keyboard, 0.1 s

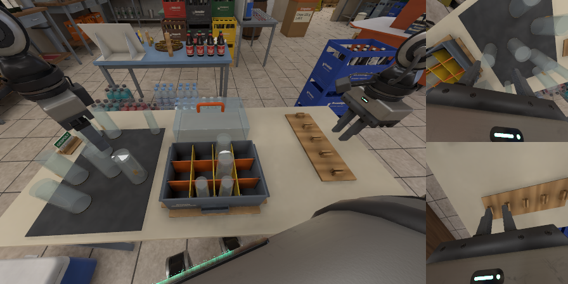R 359 289 274, 0 100 1, -4 -1 100, 22. L -282 252 224, 0 100 0, -79 0 61, 69. Base. Head -19 50. Camera 460, 0 77 64, 100 0 0

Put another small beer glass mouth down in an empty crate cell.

L> a18 f5 w6
